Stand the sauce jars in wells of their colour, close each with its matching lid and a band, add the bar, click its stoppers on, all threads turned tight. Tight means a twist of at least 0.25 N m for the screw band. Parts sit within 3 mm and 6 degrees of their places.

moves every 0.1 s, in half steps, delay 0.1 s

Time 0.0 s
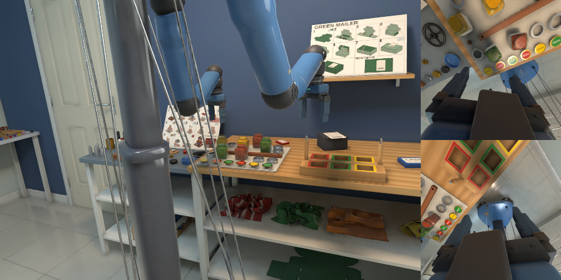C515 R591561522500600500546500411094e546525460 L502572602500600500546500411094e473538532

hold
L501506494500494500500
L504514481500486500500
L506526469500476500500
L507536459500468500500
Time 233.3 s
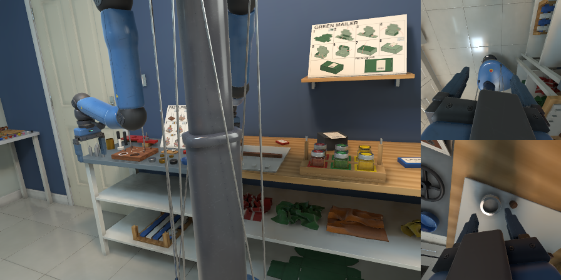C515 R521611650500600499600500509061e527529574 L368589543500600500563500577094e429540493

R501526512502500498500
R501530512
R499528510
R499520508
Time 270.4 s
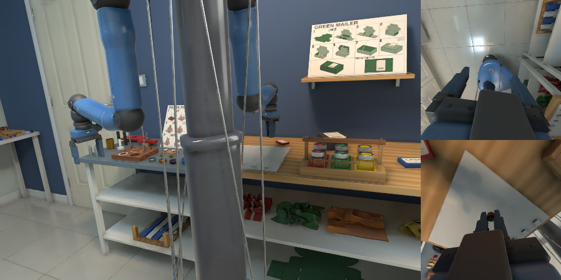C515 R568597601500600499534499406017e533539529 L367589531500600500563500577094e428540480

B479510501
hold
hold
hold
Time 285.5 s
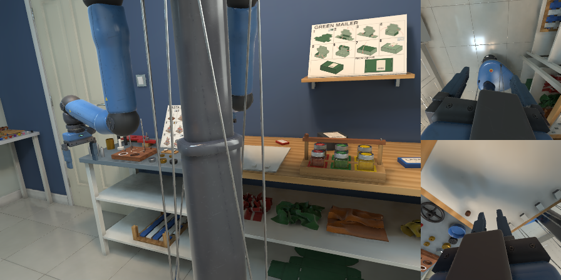C515 R511600615501600500554499416027e523536537 L366589524500600500563500578094e428540474

R429554551502494502500
R437548546500496500500
R454536536500496500500
R472522521
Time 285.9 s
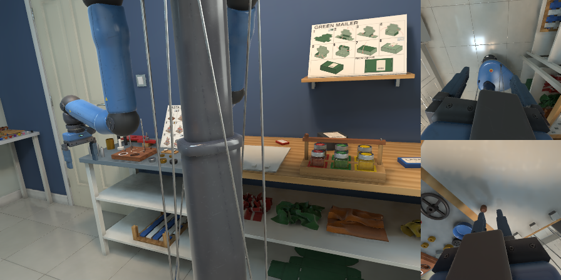C515 R498610624501600499556499417027e518532548 L366589524500600500563500578094e427540474

R489510507
hold
R500498500
hold
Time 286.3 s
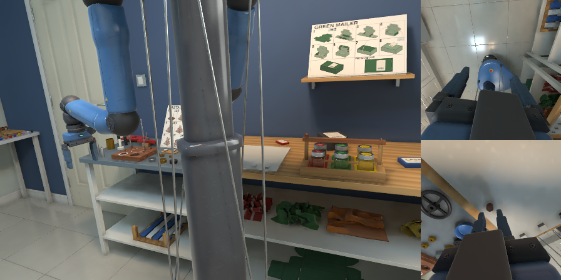C515 R496612626501600500557499418027e516529553 L366589524500600500563500578094e427540474

hold
hold
hold
hold
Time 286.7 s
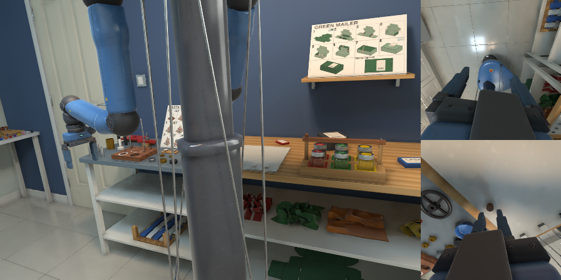C515 R496612626501600500557500418027e516529553 L366589524500600500563500578094e427540474

R504514504
R509530507500500502500
R509532507
R509528507
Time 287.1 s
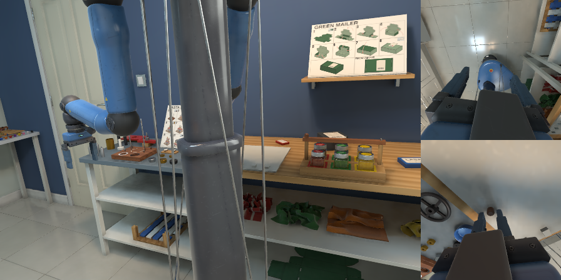C515 R497617627500600500557500418027e516527556 L366589524500600500563500578094e427540474

R504516504
hold
hold
R500498498500500500485
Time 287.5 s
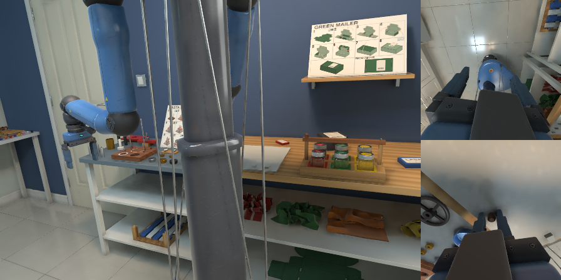C515 R498619628500600500557500418027e516527557 L366589524500600500563500578094e427540474

hold
hold
hold
hold
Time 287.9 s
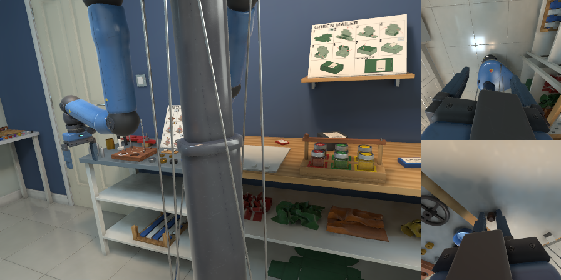C515 R498619628500600500557500418018e516527557 L366589524500600500563500578094e427540474

R500500500
hold
R500500500500500500494
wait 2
R506482497
R515462492
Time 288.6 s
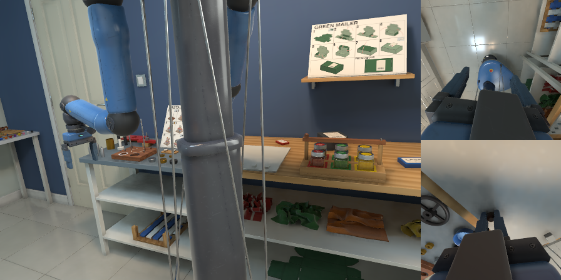C515 R498618628500600500557500418017e516527556 L366589524500600500563500578094e427540474

R539456475500502500500
R564458460
R581460450500504500500
R586458448500504500500
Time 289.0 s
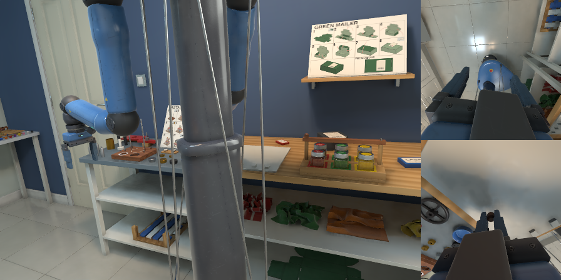C515 R508609622500600501556501417017e523534542 L366589524500600500563500578094e427540474

R588458447500504500500
R588458447498504498500
R588460447498504498500
R588460445500504498500
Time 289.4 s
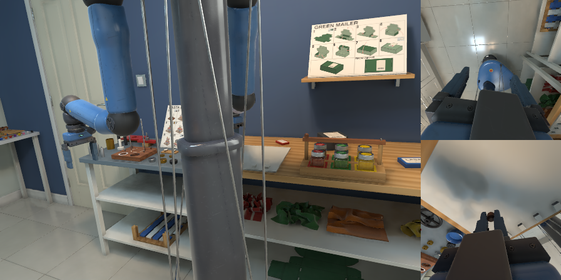C515 R527599610499600500553501415017e528538528 L366589524500600500563500578094e427540474

R588458445500504498500
R588458447498504498500
R588460447498504500500
R590460447500504500500
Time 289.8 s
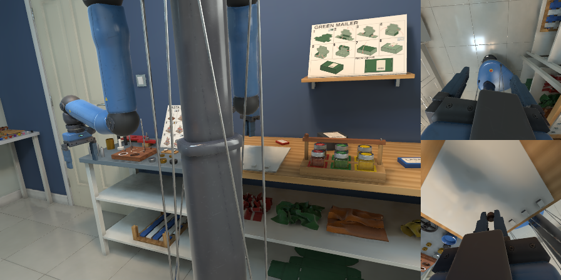C515 R547590598499600501551501414017e529539520 L366589524500600500563500578094e427540474

R590464445500504498500
R592468445498506498500
R592472445
R594476445500504498500
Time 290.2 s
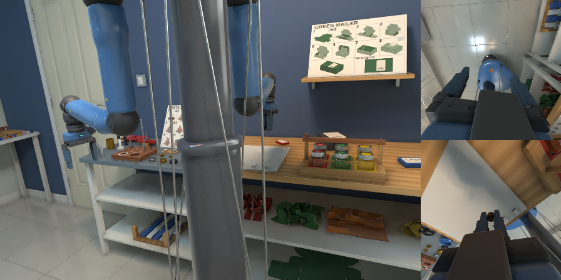C515 R566582586499600501547501412017e530539517 L366589524500600500563500578094e427540474

R596480442500504498500
R596484442498504498500
R596490442498504498500
R596494442498504498500
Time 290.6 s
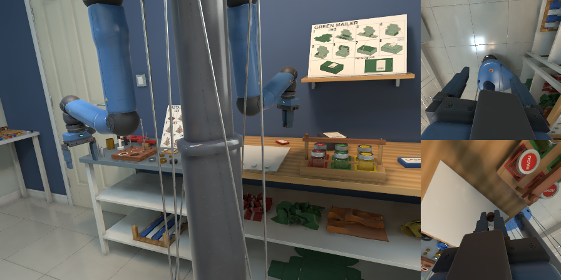C515 R587578574499600501545501411017e534539518 L366589524500600500563500578094e427540474

R598498442500504498500
R598500442500504500500
R596500442498504500500
R598500442498506498500
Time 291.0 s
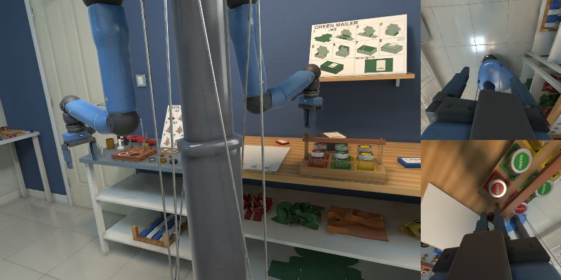C515 R605578563499600501542501409017e540538520 L366589524500600500563500578094e427540474

R598500442
R596500440500504498500
R596498440500504498500
R596498442500504498500
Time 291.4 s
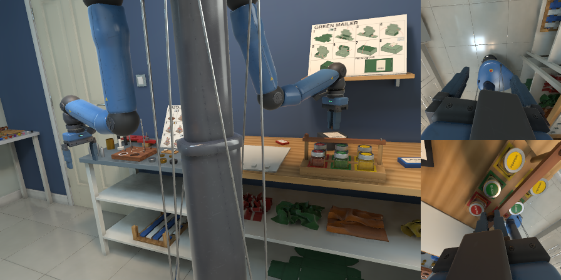C515 R626578550499600501539501408017e553535522 L366589524500600500563500578094e427540474

R596500442500504500500
R596500442498504500500
R594498443498504498500
R586498448500504498500
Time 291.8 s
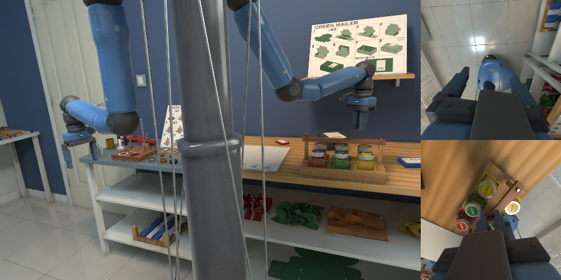C515 R650578536499600500536501407017e574526520 L366589524500600500563500578094e427540474

R562498463
R538498477500502498500
R521500488
R511498493
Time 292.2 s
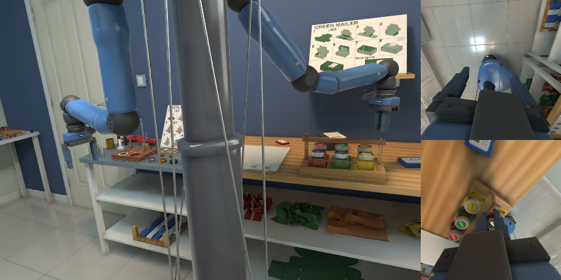C515 R662578528500600500534501406017e583520518 L366588524500600500563500578094e427540474

R506498497
hold
hold
hold
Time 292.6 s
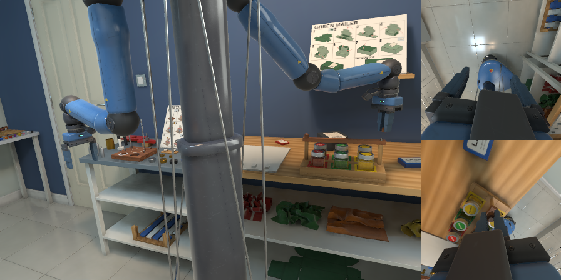C515 R663578527500600500534500406017e584520518 L366589524500600500563500578094e427540474

hold
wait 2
R498502498
R496506498
R496508498
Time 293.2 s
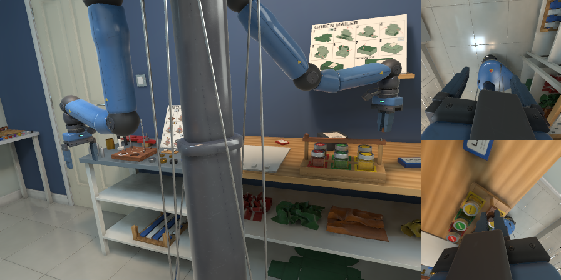C515 R663578527500600500534500406017e584520518 L366589524500600500563500578094e427540474

R496508498
R494508497
R494508497
R496508496
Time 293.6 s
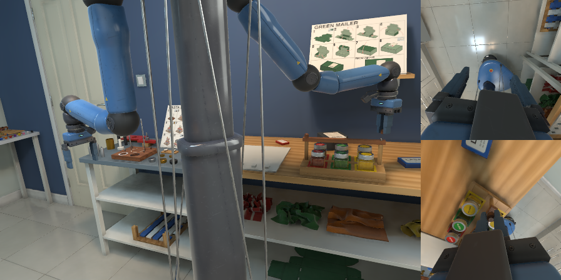C515 R662580527500600500534500406017e583521518 L366589524500600500563500578094e427540474

R496508498
R494508499
R496508498
R496508498
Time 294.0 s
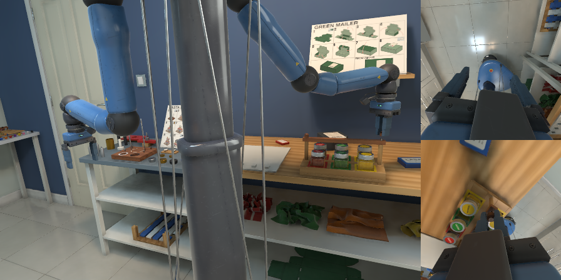C515 R661582526500600500534500406017e581522518 L366589524500600500563500578094e427540474

R496510498
R498510498
R500510498
R500510500
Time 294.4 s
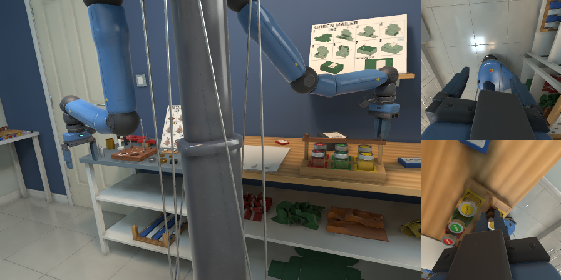C515 R660584526500600500534500406017e581522517 L366589524500600500563500578094e427540474

R500508500
R500506500
hold
hold
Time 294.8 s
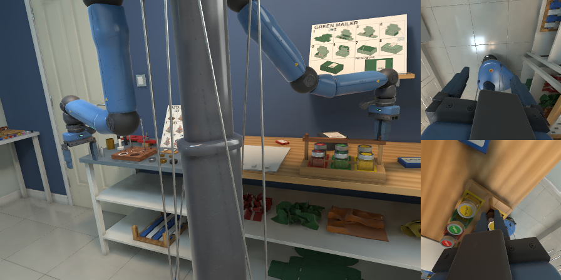C515 R660586526500600500534500406017e581522517 L366589524500600500563500578094e427540474

hold
R500504500500500502510
hold
hold
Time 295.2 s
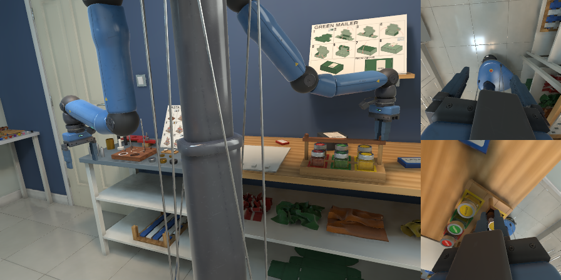C515 R660586526500600501534501406017e581522517 L366589524500600500563500578094e427540474

hold
R500500500
hold
R498494500
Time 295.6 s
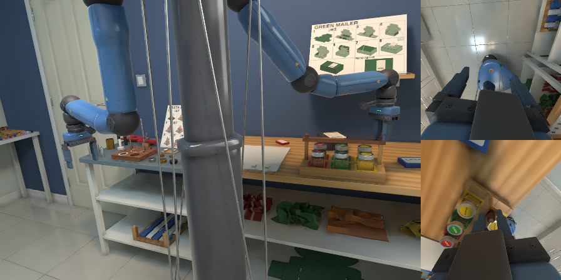C515 R660586526499600500534501406027e581522517 L366588524500600500563500578094e427540474

R498486500
R500480500
R500480500
R500486500498500500500
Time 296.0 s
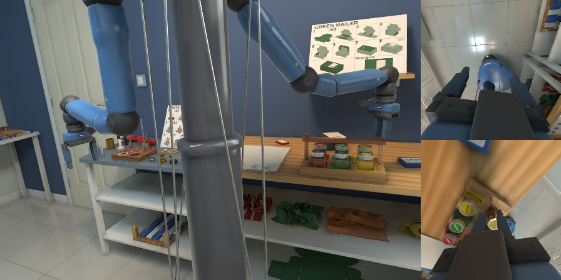C515 R660583526499600500534501406027e581522517 L366589524500600500563500578094e427540474

hold
hold
R500498500500500500480
hold
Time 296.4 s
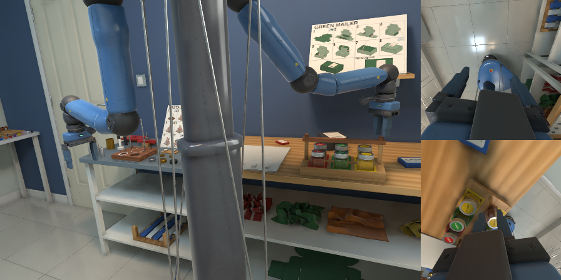C515 R660582526499600500534500406027e581522518 L366589524500600500563500578094e427540474

hold
hold
hold
hold
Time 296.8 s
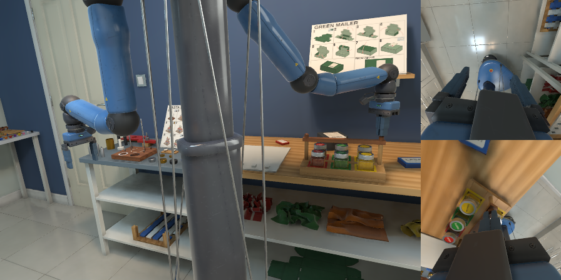C515 R660582526499600500534500406003e581522518 L366589524500600500563500578094e427540474

R500502500
R500506498
R500510498
R500516500
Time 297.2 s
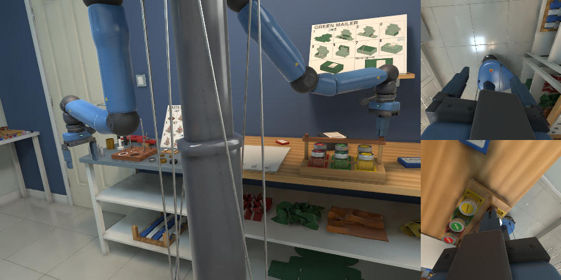C515 R660582526500600500534500406004e581522518 L366589524500600500563500578094e427540474

R500522500
R500526500
R500530500
R500532500
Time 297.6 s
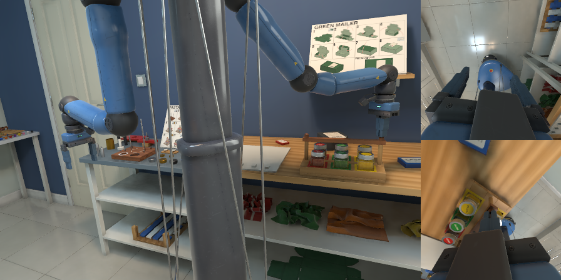C515 R660583526501600500534500406003e581521518 L365589524500600500563500578094e427539474

hold
hold
R500514500
R500498500500500502523
R500496500
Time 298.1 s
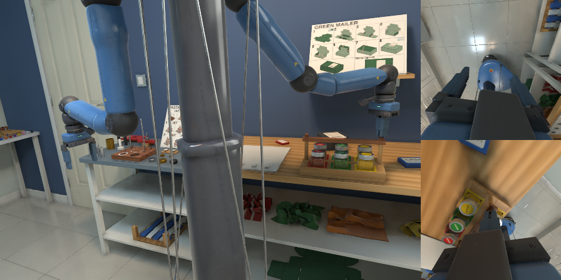C515 R660582526500600500534500406003e581522518 L366589524500600500563500578094e427540474

hold
R496496498
hold
hold
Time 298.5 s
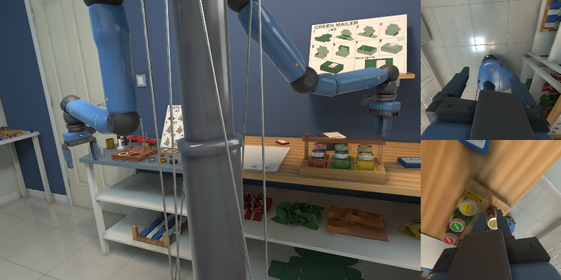C515 R660582526500600500534500406026e581522518 L366589524500600500563500578094e428540474

R502502500
R502512500
R502520500
R500520500
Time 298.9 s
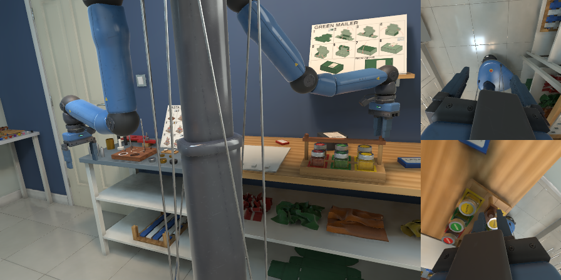C515 R660584526500600500534500406026e581522518 L366588524500600500563500578094e427540474

R498516500
hold
hold
R500500500500500500486
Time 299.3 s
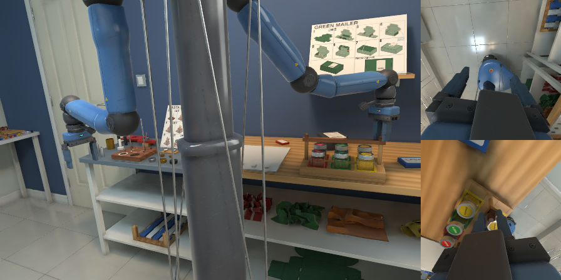C515 R660586526500600500534500406026e581522518 L366589524500600500563500578094e427540474

hold
hold
hold
hold
hold
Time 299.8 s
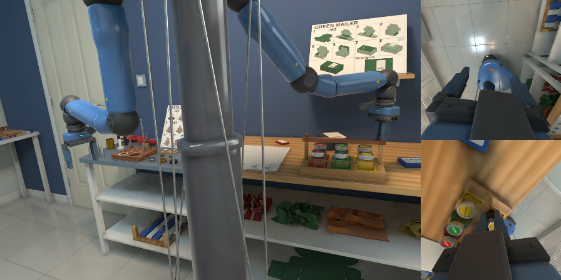C515 R660587526500600500534500406017e581522518 L366588524500600500563500578094e427540474

hold
R500500500500500500495
hold
hold
R500498500
R500496500
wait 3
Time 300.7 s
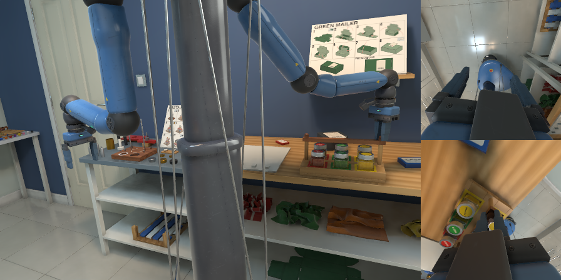C515 R660587526499600500534500406017e581522518 L366588524500600500563500578094e427540474

hold
hold
R500498500
hold
hold
hold
R500498500500500500510
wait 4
R498500500
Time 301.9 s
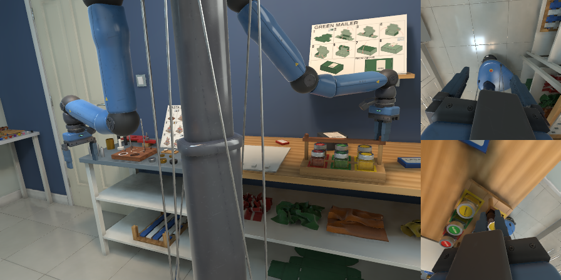C515 R660586526500600500535500406026e581522518 L366589524500600500563500578094e427540474

R498494500
R498478500
R500464500500500500540
R500456500500502500540
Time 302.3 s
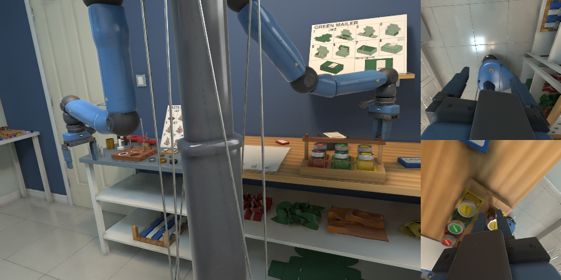C515 R660583526500600500534500406034e581522518 L366589524500600500563500578094e427540474

R500452500500502500540
R500450500500500500539
R500444500
R500434500
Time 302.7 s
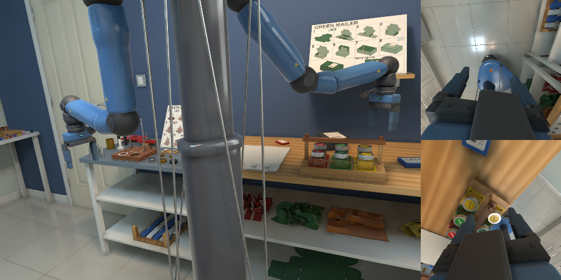C515 R660572526500600500534500406091e581522518 L366589524500600500563500578094e427540474

R500432500
R500448498
R502468498
R502486500
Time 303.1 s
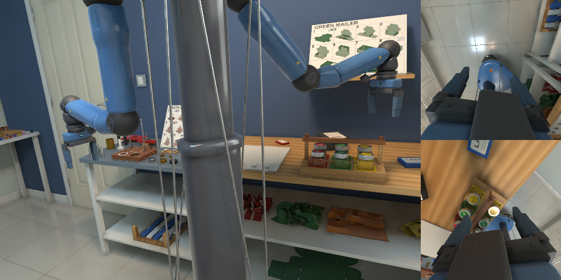C515 R660559526500600500534500406094e583520518 L366589524500600500563500578094e427540474

hold
hold
hold
hold
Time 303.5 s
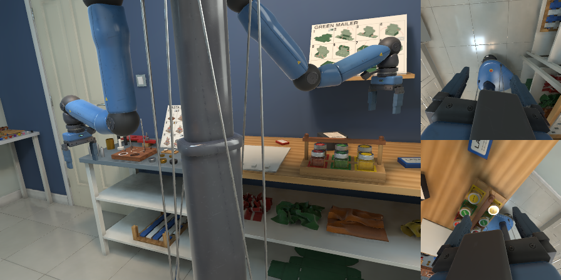C515 R660558526500600500534500406094e583520518 L366589524500600500563500578094e427540474

hold
hold
hold
hold
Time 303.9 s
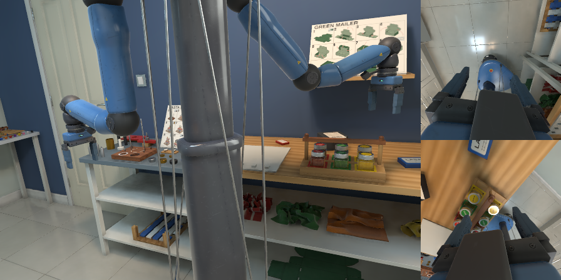C515 R660558526500600500534500406094e583520518 L366589524500600500563500578094e427540474

hold
hold
hold
hold
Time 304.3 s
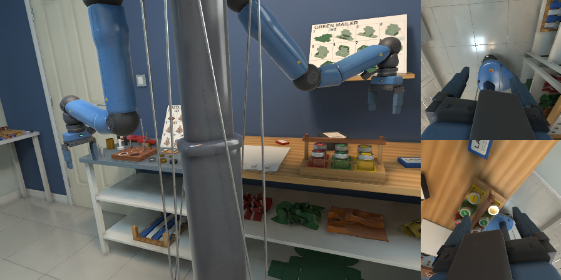C515 R660558526500600500534500406094e583520518 L366589524500600500563500578094e427540474

done
